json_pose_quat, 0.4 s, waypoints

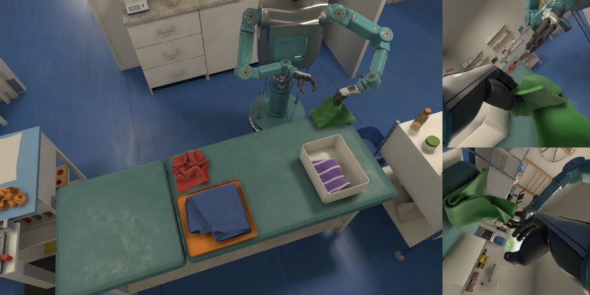R 364 98 886, 98 9 -18, -5 97 22, 40, tips 15 20 124, 21 74 125, 4 74 125. L 439 257 857, 9 -35 -93, -23 90 -36, 0, tips 13 -41 123, 21 -54 124, 4 -57 126. Base. Camera 1637 -316 2253, -54 -6 -84, -1 100 -7
{"right": {"position": [0.364, 0.098, 0.886], "rotation": [0.631, 0.049, 0.768, 0.101], "gripper": 0.040, "thumb": [0.015, 0.020, 0.124], "index": [0.021, 0.074, 0.125], "middle": [0.004, 0.074, 0.125]}, "left": {"position": [0.439, 0.257, 0.857], "rotation": [0.023, -0.121, 0.975, -0.182], "gripper": 0.000, "thumb": [0.013, -0.041, 0.123], "index": [0.021, -0.054, 0.124], "middle": [0.004, -0.057, 0.126]}, "base": [0.000, 0.000, 0.000]}

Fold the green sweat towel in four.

{"right": {"thumb": [0.015, 0.019, 0.124]}, "left": {"position": [0.430, 0.280, 0.840], "rotation": [0.025, -0.118, 0.965, -0.231], "thumb": [0.019, -0.069, 0.109], "index": [0.019, -0.037, 0.117], "middle": [0.005, -0.044, 0.120]}}
